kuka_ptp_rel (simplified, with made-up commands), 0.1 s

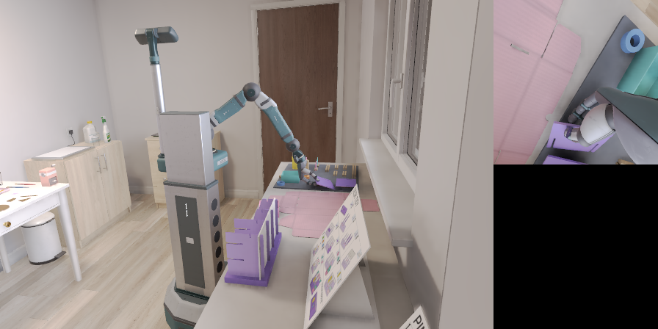R joints 68 46 104 4 -150, 256 -567 49, 3 -87 -49, 24 48 -84, 9, tips 15 35 124, 21 60 125, 4 58 125. Torso joints 649. Base. Camera -1478 -1009 669, 86 42 -28, 43 -90 -5

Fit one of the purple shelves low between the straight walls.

GRIP(1.3)
SET_thumb({thumb_x 0.0, thumb_y 1.6, thumb_z 0.0})
SET_index({index_x 0.0, index_y -1.2, index_z 0.0})
SET_middle({middle_x 0.0, middle_y -1.4, middle_z 0.1})
